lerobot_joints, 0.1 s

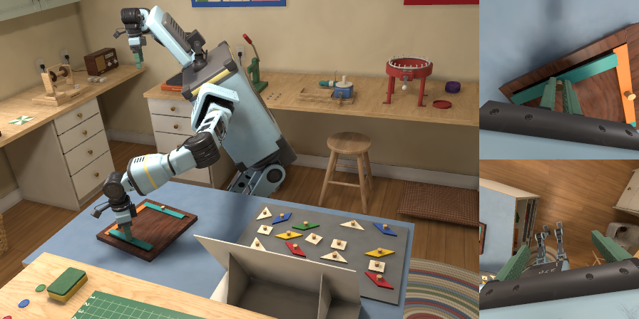R joints 156 38 -81 98 -52 115 -109, 390 -185 447, 0 0 -100, 0 -100 0, 110. L joints -38 99 48 88 -85 73 17, 437 581 50, 0 0 -100, 21 -98 0, 13. Torso joints 400. Base. Camera 110 1813 971, -6 -87 -48, -99 11 -8
{"right_j1.pos": 156.0, "right_j2.pos": 38.1, "right_j3.pos": -81.5, "right_j4.pos": 98.3, "right_j5.pos": -52.0, "right_j6.pos": 114.9, "right_j7.pos": -108.8, "right_grip.pos": 100, "left_j1.pos": -37.7, "left_j2.pos": 99.1, "left_j3.pos": 48.2, "left_j4.pos": 87.9, "left_j5.pos": -85.2, "left_j6.pos": 73.2, "left_j7.pos": 17.2, "left_grip.pos": 12, "t1.pos": 399.6, "forward.pos": 0.0, "left.pos": 0.0, "turn_left.pos": 0.0}

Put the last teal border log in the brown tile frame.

{"right_j1.pos": 156.0, "right_j2.pos": 38.1, "right_j3.pos": -81.5, "right_j4.pos": 98.3, "right_j5.pos": -52.0, "right_j6.pos": 114.9, "right_j7.pos": -108.8, "right_grip.pos": 100, "left_j1.pos": -37.9, "left_j2.pos": 99.5, "left_j3.pos": 48.1, "left_j4.pos": 87.3, "left_j5.pos": -84.8, "left_j6.pos": 73.4, "left_j7.pos": 16.9, "left_grip.pos": 0, "t1.pos": 399.5, "forward.pos": 0.0, "left.pos": 0.0, "turn_left.pos": 0.0}
